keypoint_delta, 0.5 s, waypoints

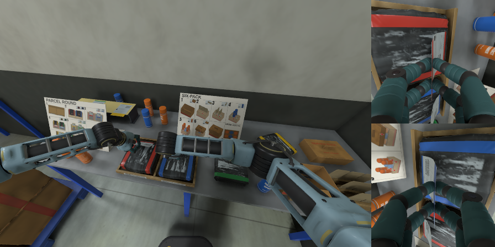R -44 518 344, 8 88 47, -12 47 -87, 0, tips 19 -3 130, 19 8 131, -19 7 132, -19 -4 131. L -258 519 383, 8 88 46, 14 -47 87, 0, tips 19 4 130, 19 -6 132, -19 -7 130, -19 4 129. Base. Head 0 44. Camera 1530, 0 70 72, 100 0 0

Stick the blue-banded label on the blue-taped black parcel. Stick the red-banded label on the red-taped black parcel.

R497545484495517469495512466t500512494i500483491m500479488r500519489 L498545484494518469493512467t500489494i500521489m500514493r500485492 B500500500
